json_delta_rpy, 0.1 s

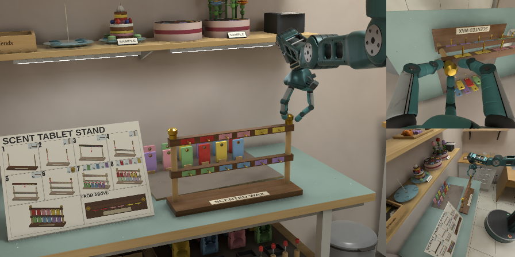R 639 -90 258, 2 27 -96, 56 80 24, 37, tips 0 -25 152, 23 14 152, -25 14 153. Base. Camera -701 700 667, 91 -31 -28, -33 -94 -3

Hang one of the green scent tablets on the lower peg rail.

{"arm": {"position": {"x": 0.3, "y": -0.9, "z": 6.9}, "rotation": {"roll": 0.0, "pitch": 0.0, "yaw": 6.7}, "grip": 0.27}}
